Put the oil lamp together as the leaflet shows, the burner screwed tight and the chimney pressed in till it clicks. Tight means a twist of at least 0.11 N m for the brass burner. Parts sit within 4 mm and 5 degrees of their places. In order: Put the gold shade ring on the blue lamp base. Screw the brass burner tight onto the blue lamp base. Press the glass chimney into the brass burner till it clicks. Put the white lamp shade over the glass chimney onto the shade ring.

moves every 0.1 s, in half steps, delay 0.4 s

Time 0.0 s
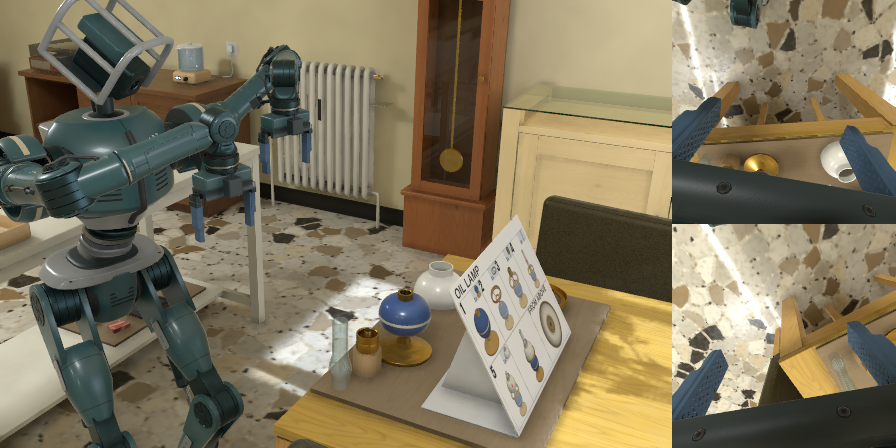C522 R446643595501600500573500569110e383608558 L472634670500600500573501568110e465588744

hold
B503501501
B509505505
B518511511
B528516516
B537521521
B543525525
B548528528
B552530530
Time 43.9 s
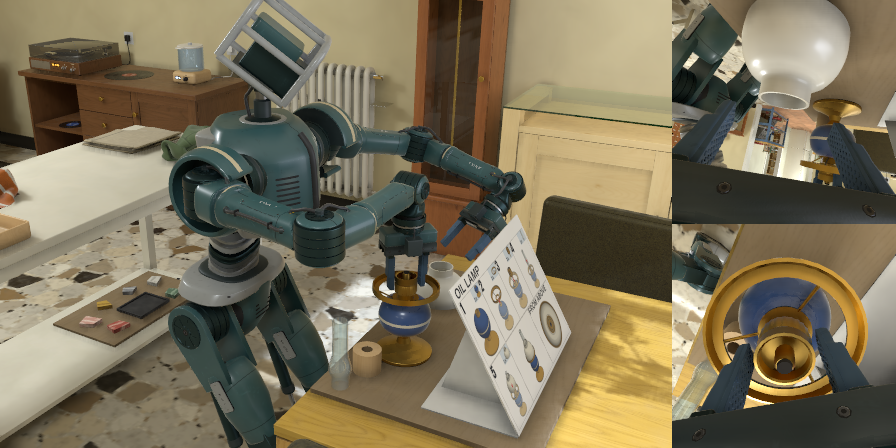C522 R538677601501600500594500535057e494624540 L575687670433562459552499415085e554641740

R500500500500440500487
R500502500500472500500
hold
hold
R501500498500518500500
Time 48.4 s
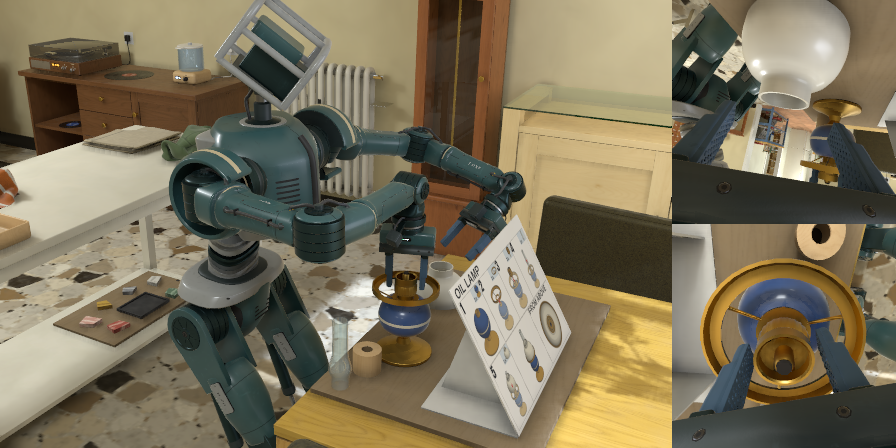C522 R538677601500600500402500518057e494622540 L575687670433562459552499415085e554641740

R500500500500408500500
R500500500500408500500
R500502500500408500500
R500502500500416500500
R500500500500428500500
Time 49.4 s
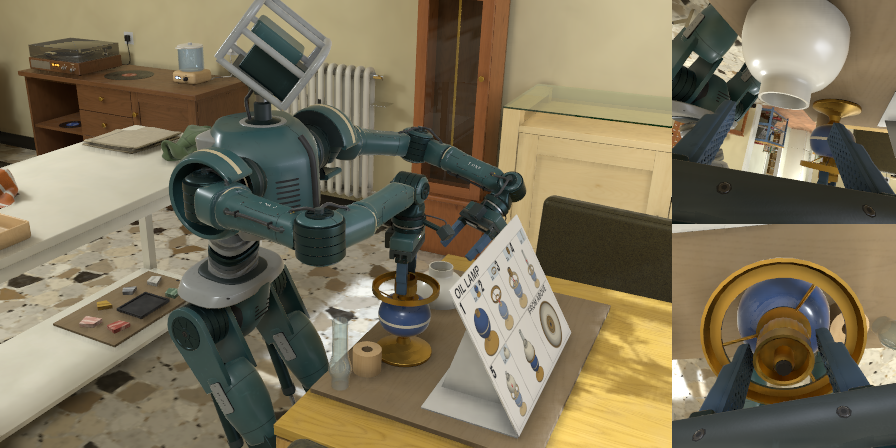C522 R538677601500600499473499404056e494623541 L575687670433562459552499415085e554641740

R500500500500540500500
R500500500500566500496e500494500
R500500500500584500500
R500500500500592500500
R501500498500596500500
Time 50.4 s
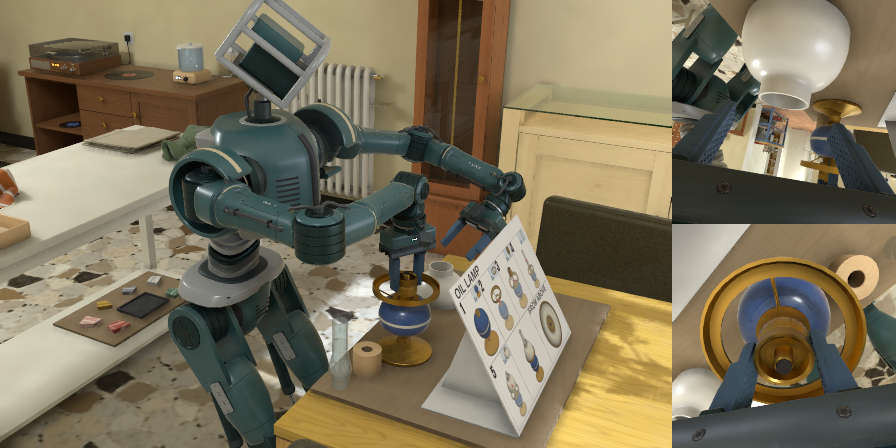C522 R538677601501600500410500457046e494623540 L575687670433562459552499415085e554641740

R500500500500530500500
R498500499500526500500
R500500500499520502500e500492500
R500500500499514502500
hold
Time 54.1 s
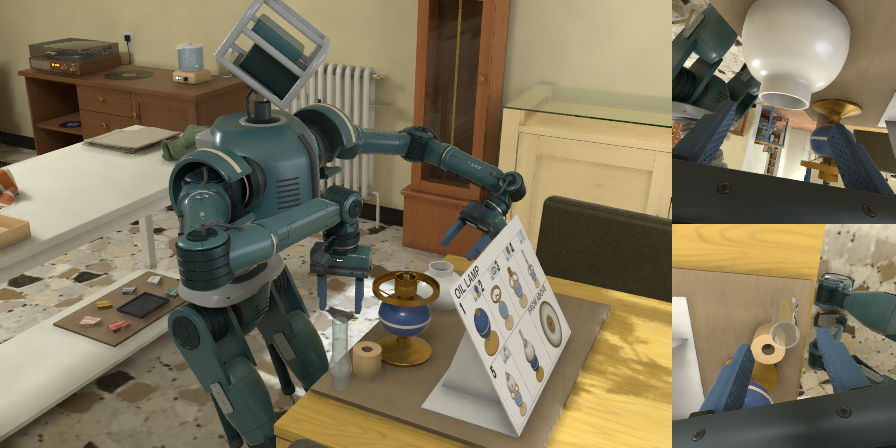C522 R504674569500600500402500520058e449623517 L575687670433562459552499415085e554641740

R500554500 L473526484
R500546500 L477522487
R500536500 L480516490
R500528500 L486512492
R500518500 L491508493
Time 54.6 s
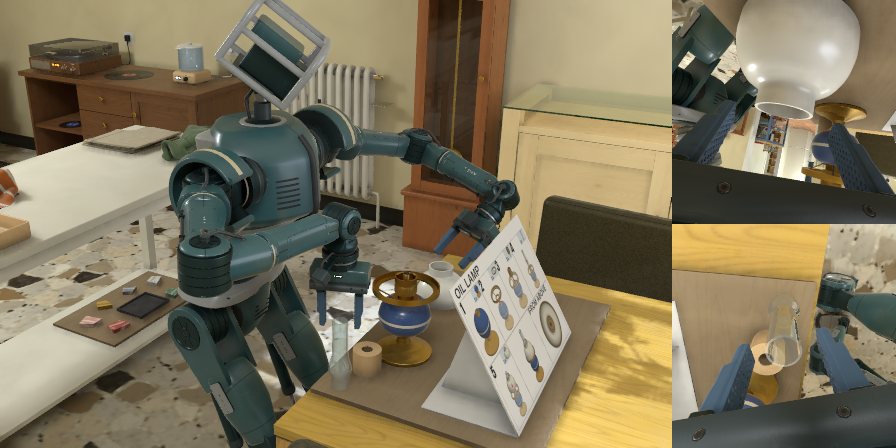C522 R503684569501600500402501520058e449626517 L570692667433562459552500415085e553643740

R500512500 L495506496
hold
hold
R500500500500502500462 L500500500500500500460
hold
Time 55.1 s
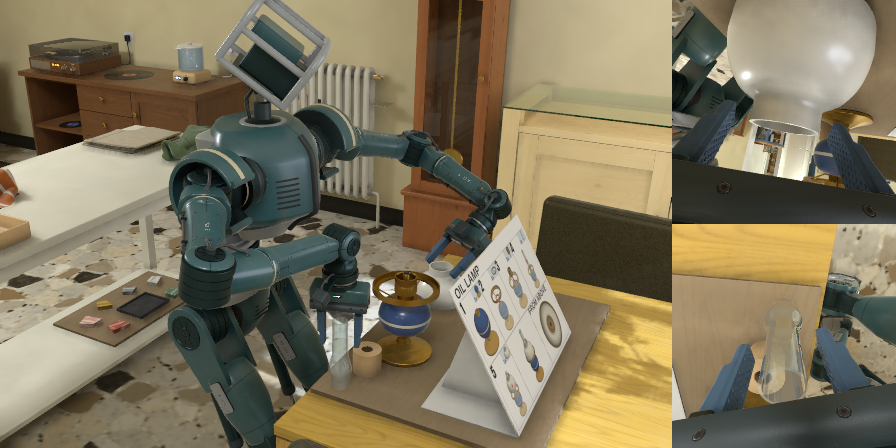C522 R503693569501600500402501520058e449631518 L565697665433562459552500415085e553644740

hold
hold
hold
hold
R500498500 L500498500
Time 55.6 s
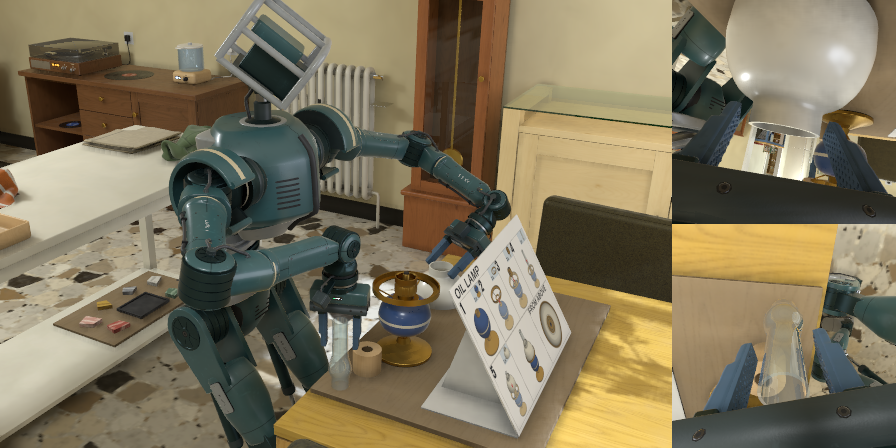C522 R504694569501600500402501521048e449631518 L565697664433562459552500415072e553644740

R500486500 L500488500
R500474500 L500474500
R500464500 L500462500
R500460500 L500456500
R500464500 L500460500
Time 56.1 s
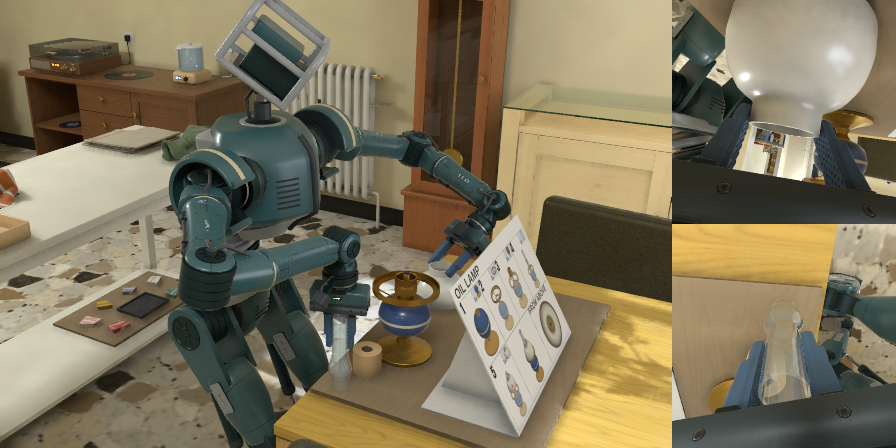C522 R504694569501600500402501521031e449631518 L565697664433562459552500415058e553644740

R500470500 L500470500
R498484499 L500484500
hold
hold
R502500501
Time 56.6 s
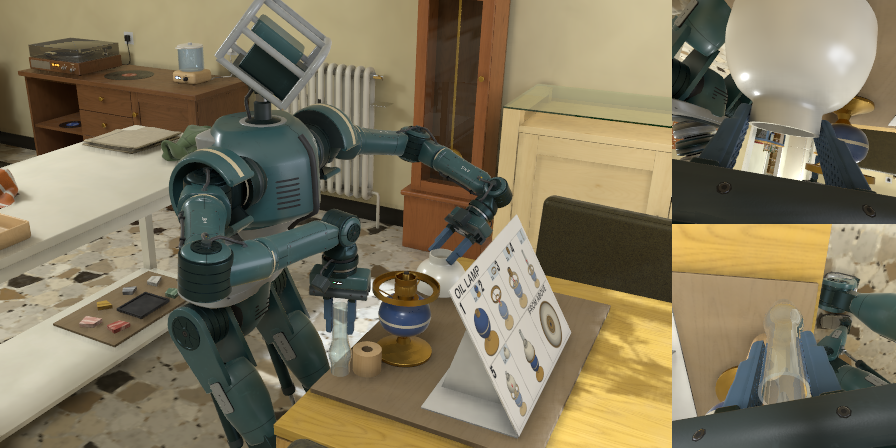C522 R504684569501600500402501521031e449627517 L564687665433562459552500415058e552641742

R502496501
R502472501
R503446503
R510422509e519458505
R518408516
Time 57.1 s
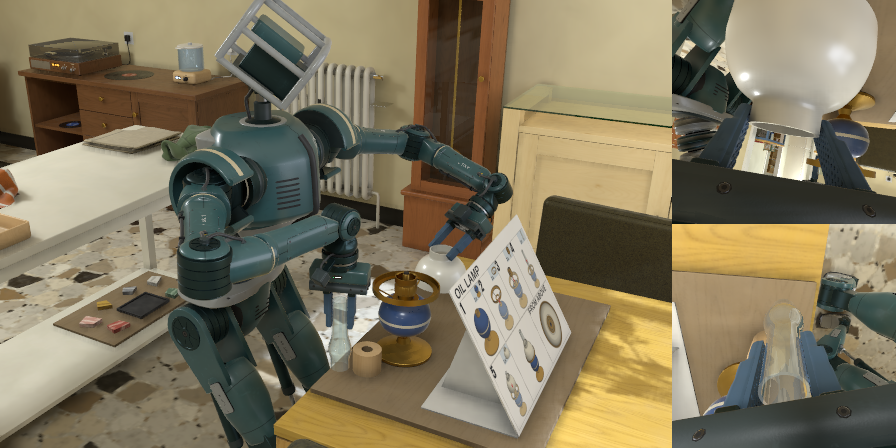C522 R503682569501600500402501521031e449627517 L564686665433562459552500415058e552641742

R530404525 L502498501
R540408534
R551416541
R559424548e574440539
R565436556e573432550
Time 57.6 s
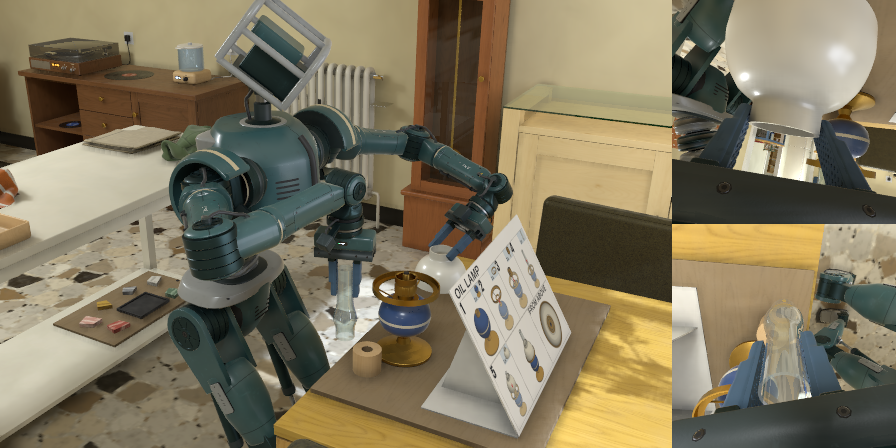C522 R506663572501600500402501521031e453619518 L564686664433562459552500415058e552641742

R570450561e569434557
R575466567e569444565
R574482569e569464565
R561504557e558490552
R542520541e542506535
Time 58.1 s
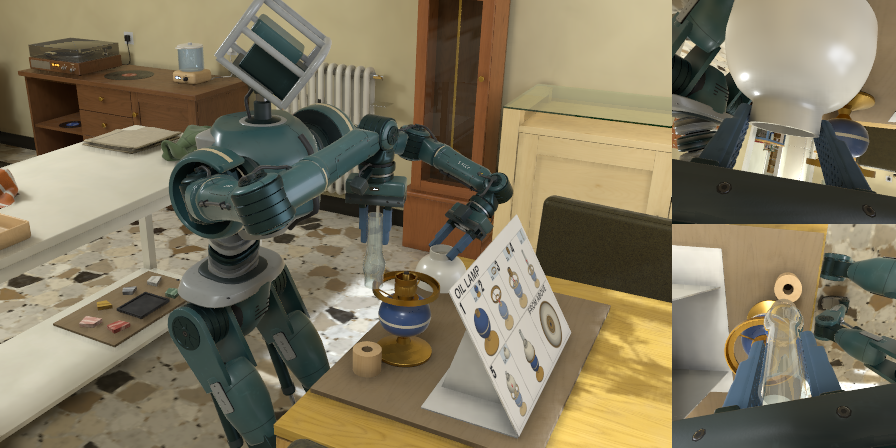C522 R524641587500600500402500520031e476600531 L565686665433562459552500415058e552640742

R523526521e522510517
R509524507502498501500
hold
R498504499500500500500
hold
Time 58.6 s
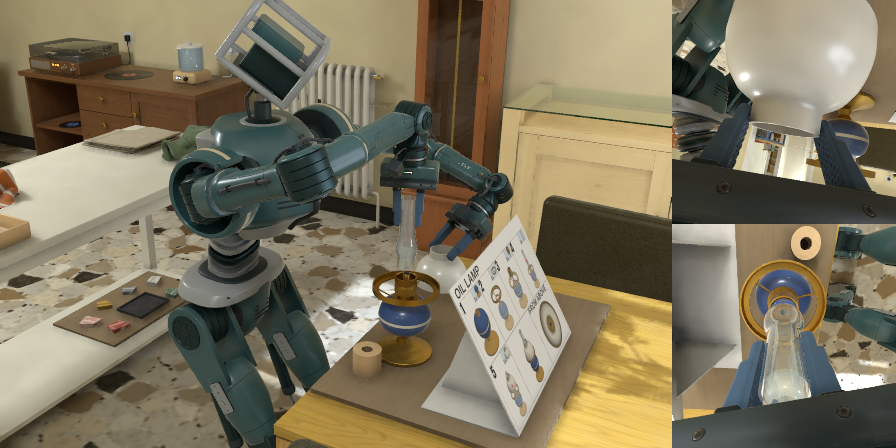C522 R538642601501600500402500520031e490596544 L565686665433562459552500415058e552640742

hold
R500500500
hold
R499502502
R498506501
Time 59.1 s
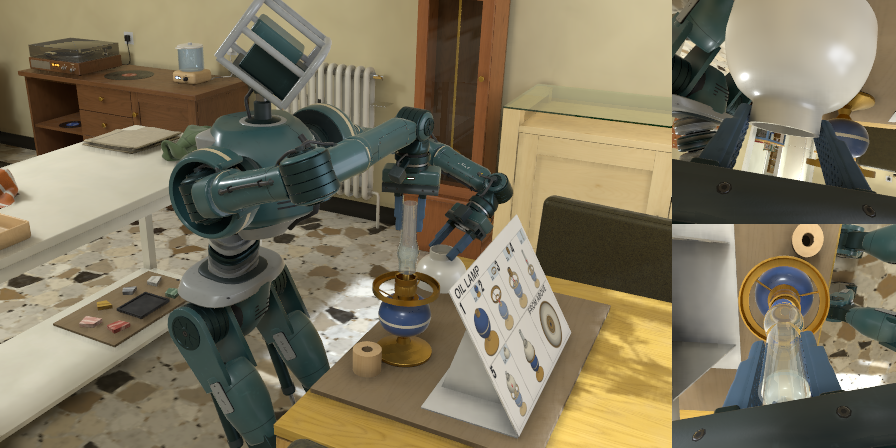C522 R538644601500600501402500520031e490597544 L565686665433562459552500415058e552640742

R498510501
R499514502501500498500
R500516500
R500516500
R500516500
R500514500
R498512499
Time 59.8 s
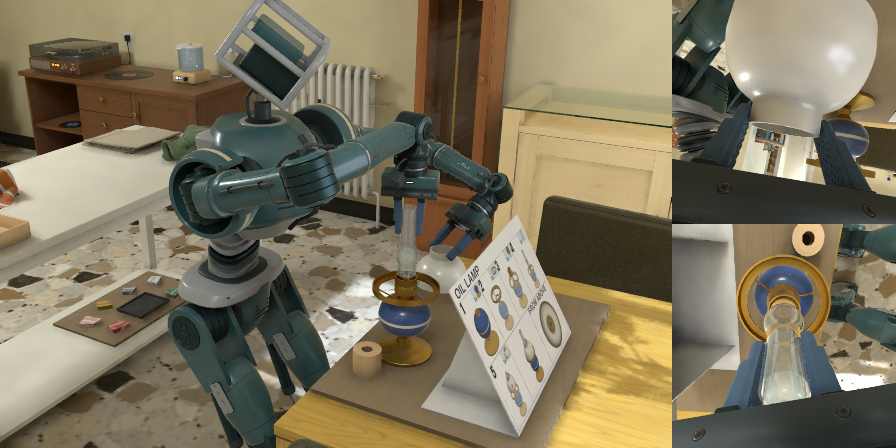C522 R538647601501600501402501520031e490598543 L565686665433562459552500415058e552640742

R500510500
R500508500
R500510500
hold
hold
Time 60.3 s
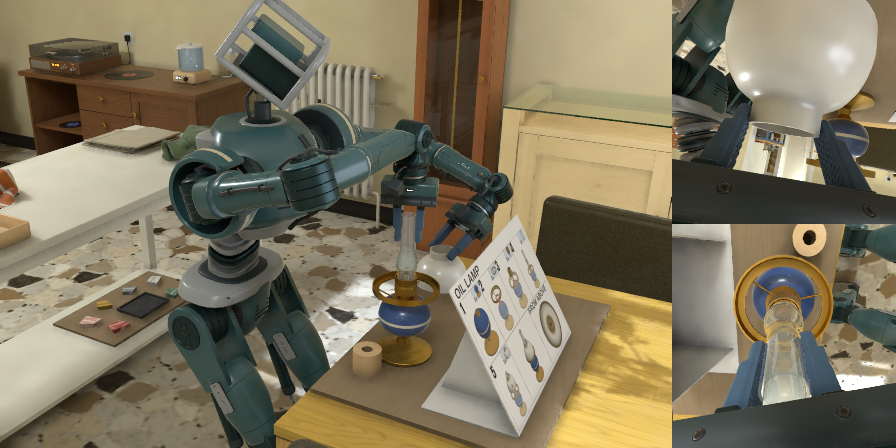C522 R538650601501600501402501520031e490600543 L565686665433562459552500415058e552640742

R502508499
R502504499
R500502500
R500498500
hold
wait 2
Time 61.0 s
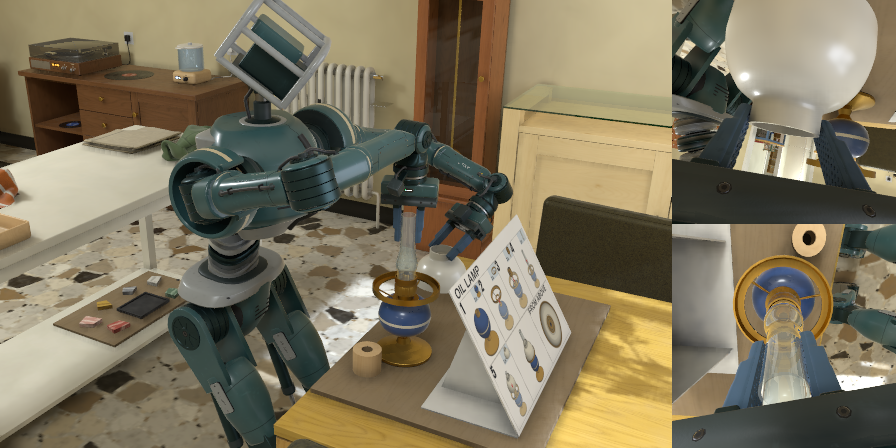C522 R538650601501600501402501520031e490600543 L565686665433562459552500415058e552641742

R501498498500500500525
hold
R500498500
hold
hold
hold
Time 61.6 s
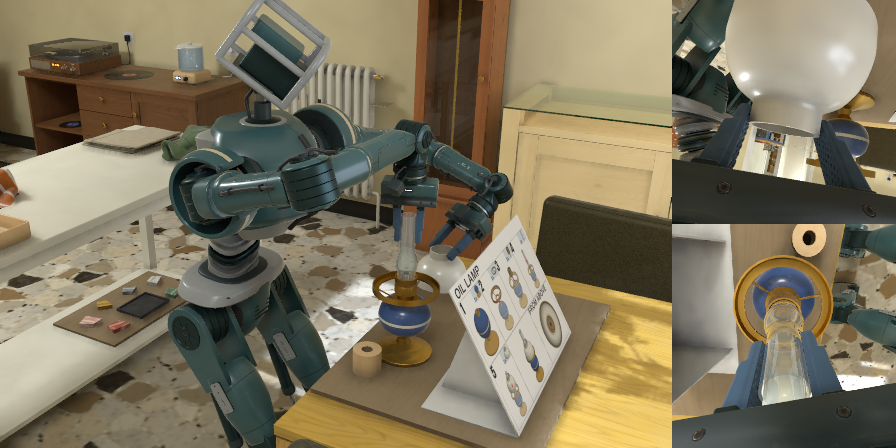C522 R538650601501600500402501520036e490600543 L565686665433562459552500415058e552640742

R500498500 L501496498
R500488500 L500476494
R500474500 L501452488
R500460500 L502430478
R500452500 L501412467
R500450500 L499404458
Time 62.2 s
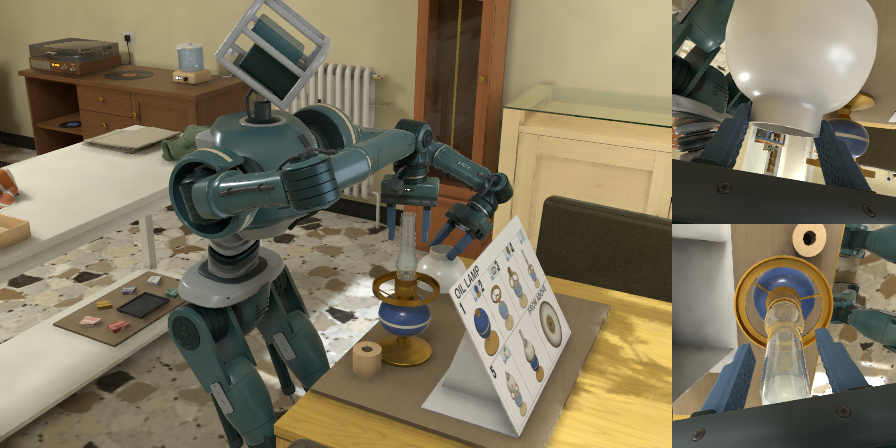C522 R538650601501600501402501520056e490600543 L565686664433562459552500415058e552640742

R499454498 L498404454
R494464490 L498404454
R490478476 L496404453
R481486455e464494471 L493406450
R475488435e444486462 L490406447
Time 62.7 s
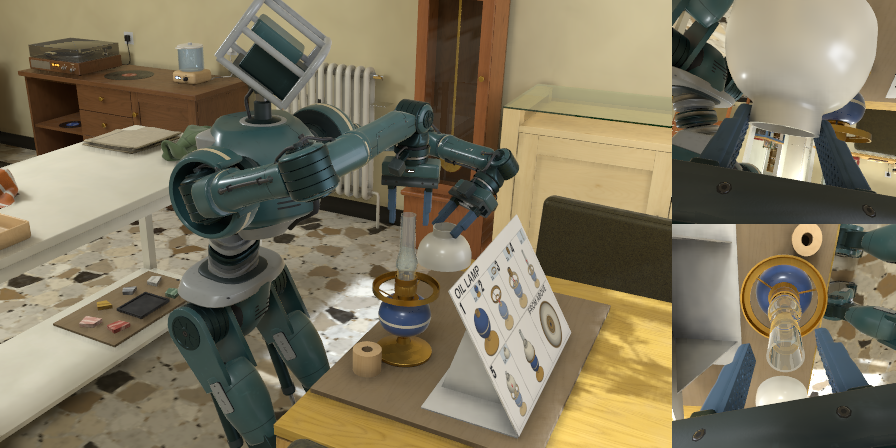C522 R538639601501600501402501520056e489595544 L565666657433562459552500414058e556637739

R469490419e436492455 L485408444
R468488414e436504453 L480410445
R471486417 L479414442
R474484428 L473418441
R481484449 L466422436
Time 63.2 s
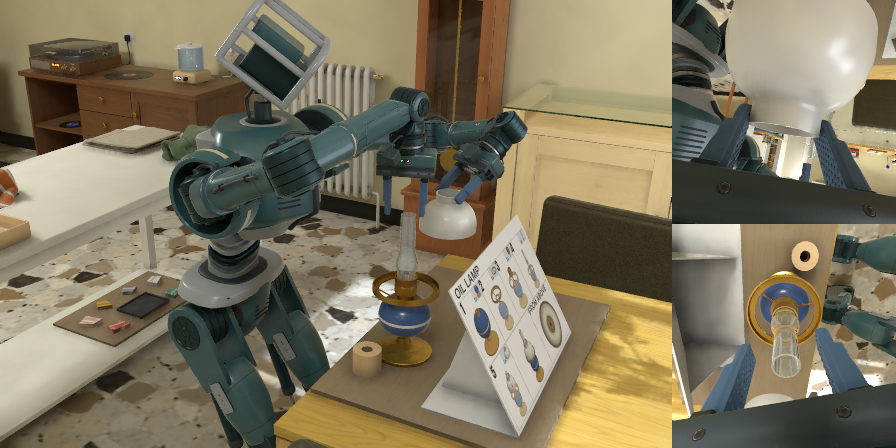C522 R533632589501600501402501520056e478591536 L563637643432562460551500414058e565630723

R488486468 L461428433
R494492484 L454440429500500500500
L447452423
L441472421
L440492425
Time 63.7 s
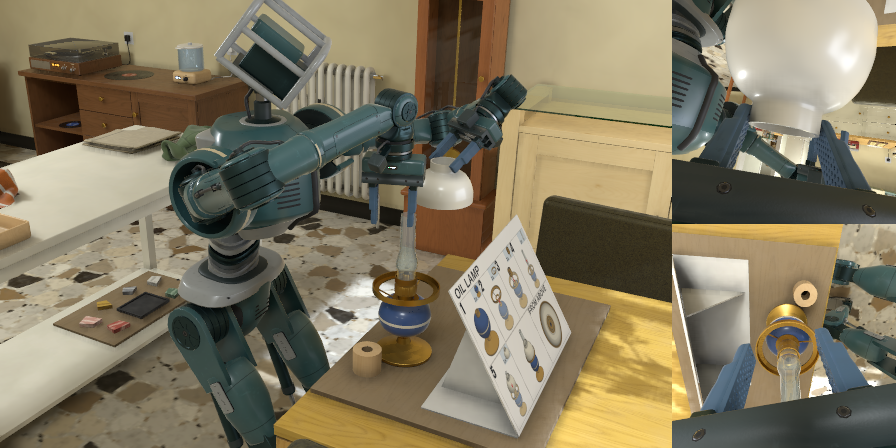C522 R526628571501600501402501520056e466593529 L555614626432562460551500414058e570619706

L450516440500500500500
L468532460
L485532481
L495524496
L500514500
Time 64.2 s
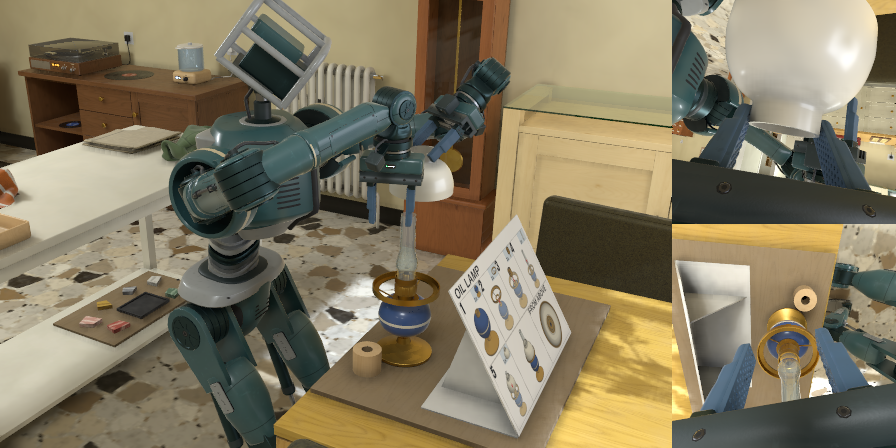C522 R526628570501600501402501520056e466593529 L540607605432562460551501414058e570613689

hold
hold
hold
hold
hold
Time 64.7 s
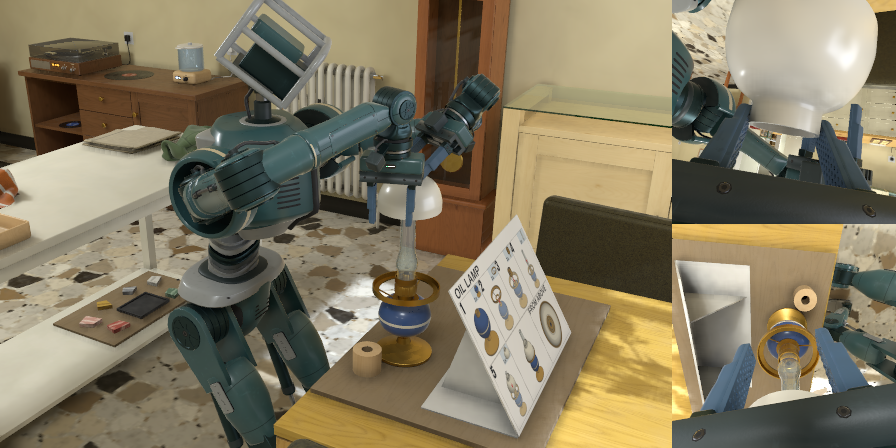C522 R526628570501600501402501520056e466593529 L537613601432562460551501414058e570616688

L499498502
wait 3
L500516500
L500536500
L500554500
L500564500
L500570500
L499570502
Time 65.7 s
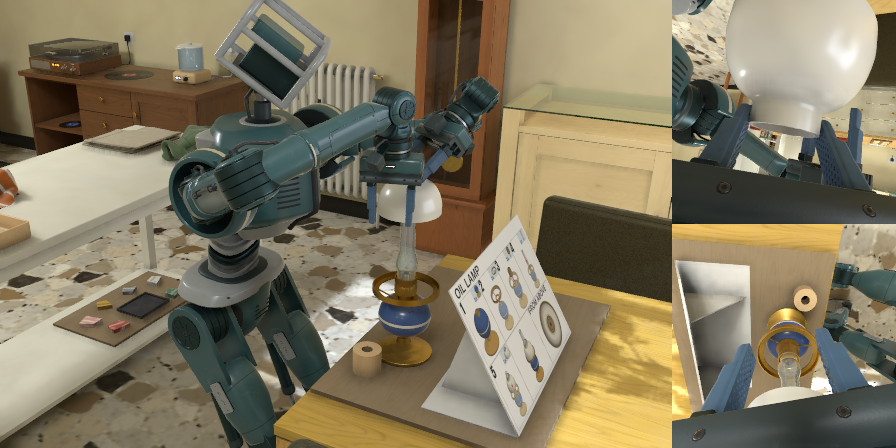C522 R526628570501600501402501520056e466593529 L536617601433562460551501414058e571618689

L499570502
L500572500
L502568501
L502564501
L499554502
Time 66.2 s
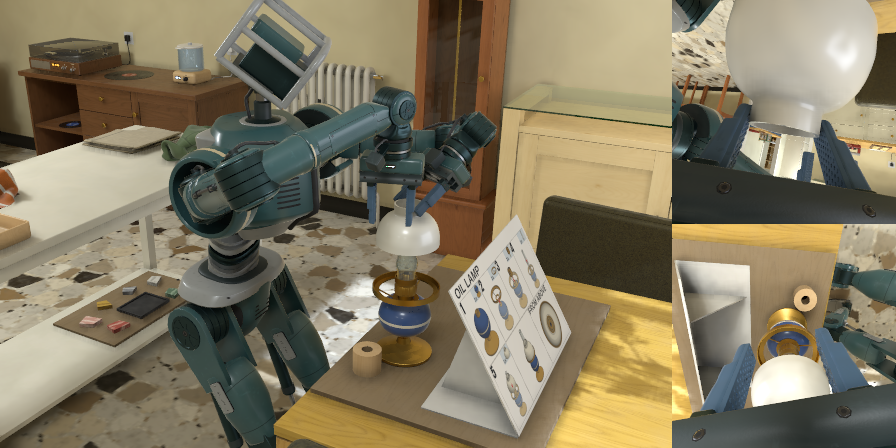C522 R526628570501600501402501520056e466593529 L537636601433562460551501414058e571628693

L500544500
L500534500
L500528500
L500520500
L500514500
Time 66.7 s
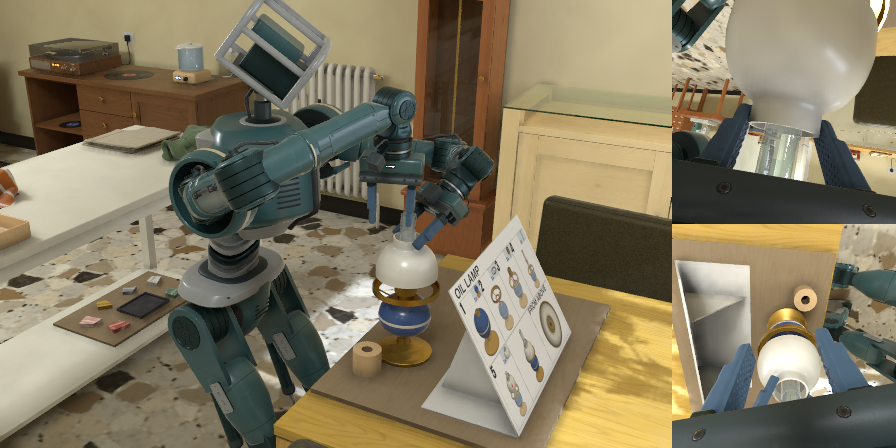C522 R526628570501600501402501520056e466593529 L537653601433562460551501414058e570636696

L500510500
L500508500
hold
L502502501
hold
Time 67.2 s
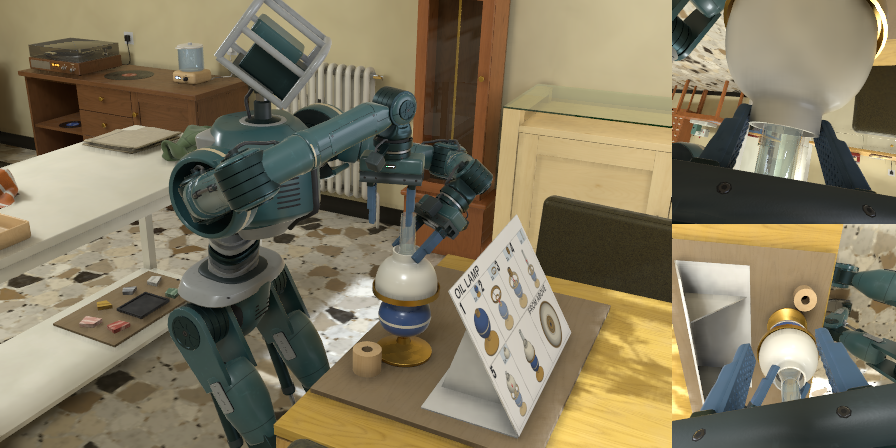C522 R526628570501600501402501520056e466593529 L537658601433562460551501414058e570639696

hold
L500502500500500500527
hold
hold
hold
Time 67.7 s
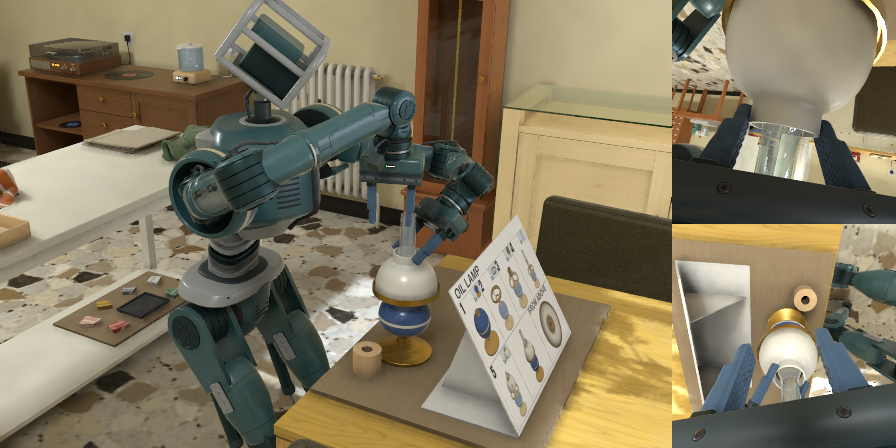C522 R526628570501600501402501520056e466593529 L537659601432562460551501414058e570639696

hold
hold
L501498502
L512488508
L525476515
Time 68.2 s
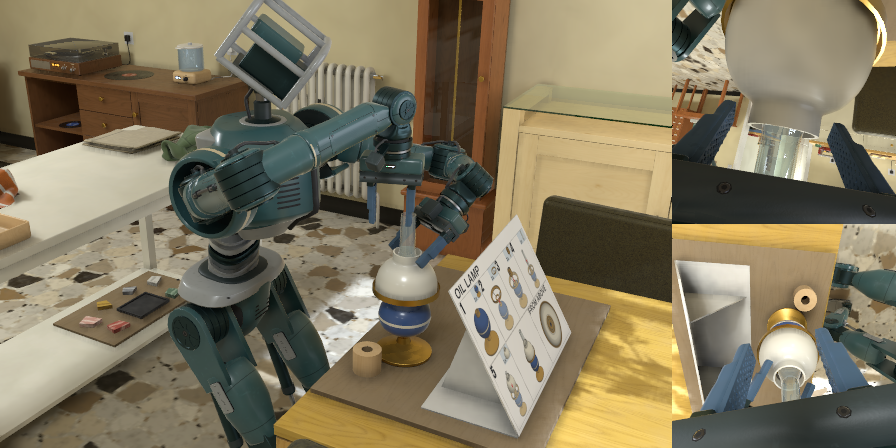C522 R526628570501600501402501520056e466593529 L537659601432562460551501414085e570639696

L538466521
L544458527
L550452529
L552452531
L550454531
L546458528
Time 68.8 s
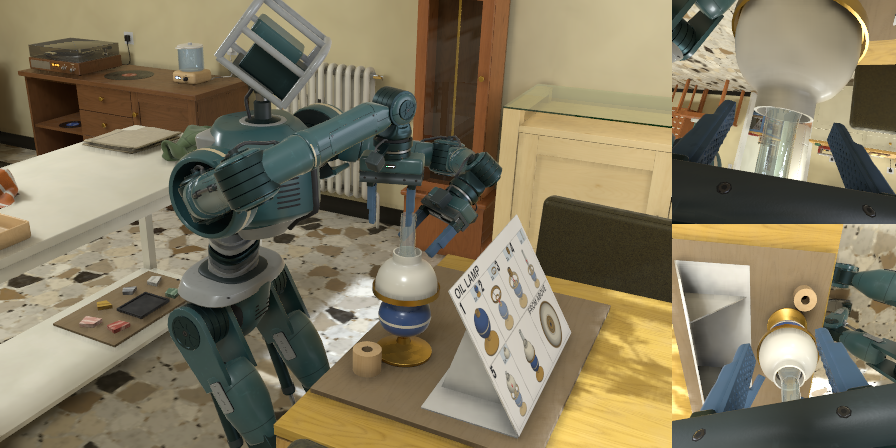C522 R526628570501600501402501520056e466593529 L545652606432562460551501414085e570636700

L538464521
L529472516
L516486509
hold
hold
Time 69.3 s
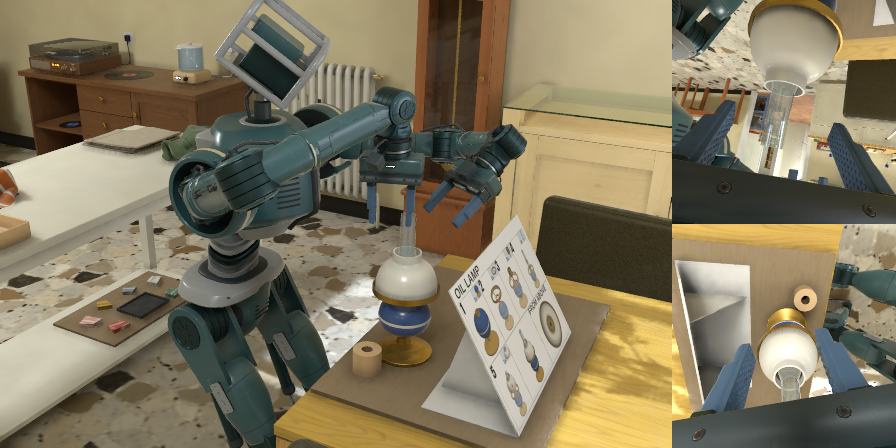C522 R526628570501600501402501520056e466593529 L557639614432562460551500414085e570630702

hold
hold
hold
hold
hold
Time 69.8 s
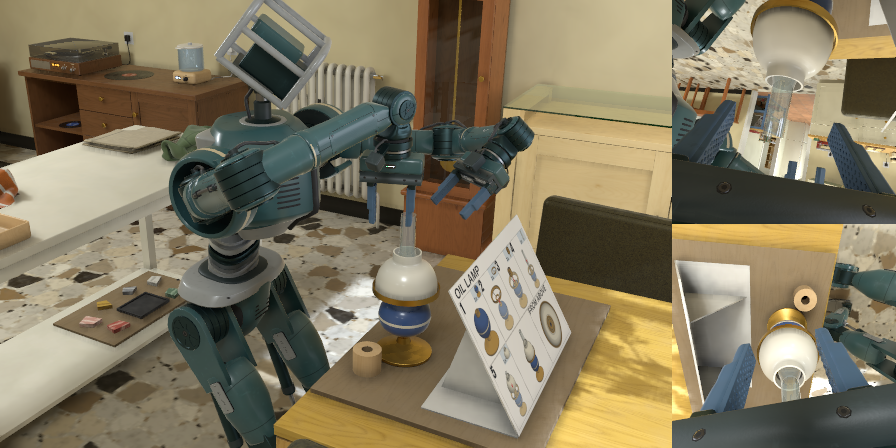C522 R526628570501600501402501520056e466593529 L559638615432562460551500414085e571629703

hold
hold
hold
hold
